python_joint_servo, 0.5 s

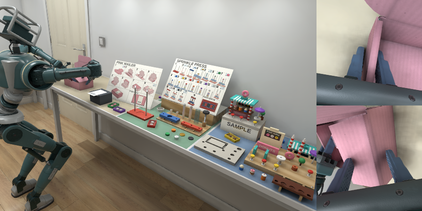R joints 96 35 -99 93 -58 52 -135, 486 -10 75, -1 66 -75, 3 -75 -66, 58. L joints 111 46 -125 122 -132 61 -86, 506 194 23, 64 2 -77, 4 -100 1, 20. Torso joints 256. Base. Camera -488 -1514 600, 74 55 -39, 62 -78 7
right.servo_j([1.684, 0.602, -1.727, 1.624, -1.004, 0.906, -2.354])
right.gripper.move(0.058)
left.servo_j([1.940, 0.809, -2.183, 2.129, -2.296, 1.063, -1.508])
left.gripper.move(0.020)
torso.move(0.256)
base.move(0.000, 0.000, 0.000)

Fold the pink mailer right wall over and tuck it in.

right.servo_j([1.899, 0.430, -1.913, 1.678, -1.308, 0.917, -1.968])
right.gripper.move(0.053)
left.servo_j([1.902, 0.805, -2.199, 2.119, -2.377, 1.059, -1.464])
torso.move(0.255)
